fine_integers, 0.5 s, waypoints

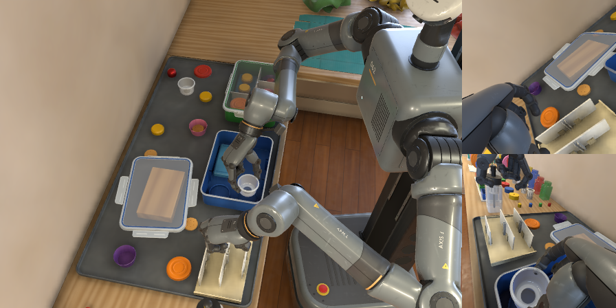R 451 49 85, -20 31 -93, 89 46 -4, 34, tips 17 10 124, 26 76 125, 6 44 67, -13 42 59. L 523 270 147, 1 1 -100, -97 26 -1, 30, tips 17 -15 108, 27 -78 109, 6 -44 75, -13 -41 66. Camera 549 785 1126, -5 -63 -78, -100 7 0
45080,4910,8506,-14615,-23784,-2239,3355,1704,1017,12390,2622,7639,12490,560,4404,6671,-1340,4175,5924,52279,27032,14745,-19019,24827,-50,2950,1716,-1478,10789,2679,-7773,10946,560,-4384,7454,-1315,-4067,6643

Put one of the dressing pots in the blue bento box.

45272,4813,6421,-14477,-23499,-2266,1909,1803,1616,12385,2522,7149,12425,560,4404,6718,-1323,4130,5959,52265,27053,14737,-19020,24828,-54,2933,1744,-1457,10794,2713,-7774,10943,560,-4385,7465,-1319,-4066,6653
